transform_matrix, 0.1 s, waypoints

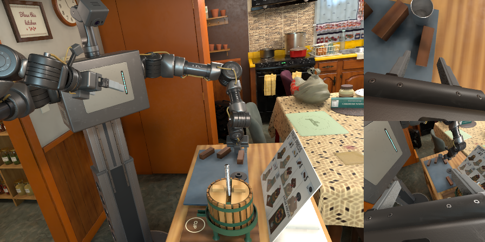R 368 -80 1398, -42 78 -46, 86 50 7, 110. L 293 581 874, -32 43 -84, 80 60 0, 58. Base. Camera 1137 -316 1546, -78 51 -35, 58 80 -14
right matrix: -0.282 0.862 -0.421 0.368 0.366 0.502 0.784 -0.080 0.887 0.067 -0.457 1.398; gripper: 0.110
left matrix: -0.503 0.802 -0.322 0.293 0.679 0.597 0.427 0.581 0.535 -0.004 -0.845 0.874; gripper: 0.058
base: 0.000 0.000 0.000

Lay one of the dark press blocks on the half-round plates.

left matrix: -0.503 0.802 -0.323 0.288 0.679 0.597 0.427 0.589 0.535 -0.004 -0.845 0.842
